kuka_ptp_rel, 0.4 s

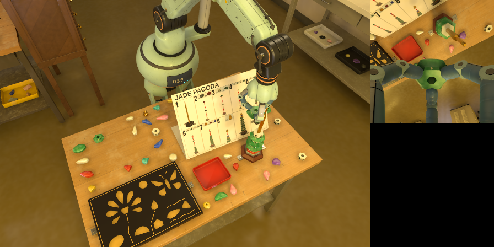R joints -5 29 70 -1 72 -25, 572 44 330, 1 0 -100, 87 49 0, 30, tips 0 -24 132, 19 11 132, -21 11 132. Torso joints 270. Base. Camera 991 -418 1029, -55 26 -79, 44 90 -2

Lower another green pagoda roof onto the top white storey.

PTP_REL {A1 -4.06, A2 2.49, A3 -5.06, A4 -0.72, A5 2.48, A6 3.83}
GRIP(15.6)
SET_index({index_x 1.0, index_y -0.8, index_z 0.4})
